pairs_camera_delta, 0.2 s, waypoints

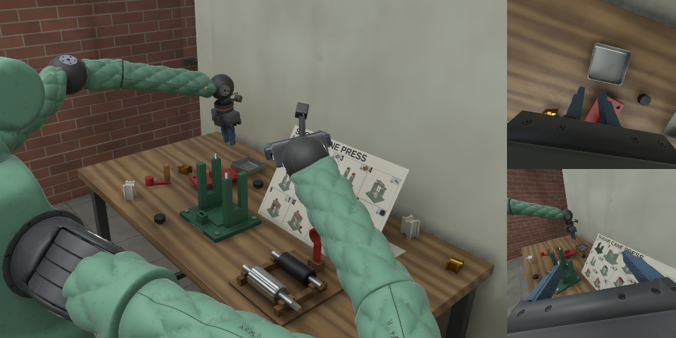R 93 -62 1103, -2 -22 98, 97 -23 -3, 110. L -89 -105 1789, 11 86 50, 67 31 -67, 26. Base. Camera 784, 0 -91 -42

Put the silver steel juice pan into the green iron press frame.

R: position x=+0 y=+0 z=+0 rotation rx=+0.1 ry=+0.0 rz=-0.1 | L: position x=+22 y=+12 z=+37 rotation rx=-3.0 ry=-1.6 rz=+3.5 | base forward=+0 left=+0 turn_left=+0.0
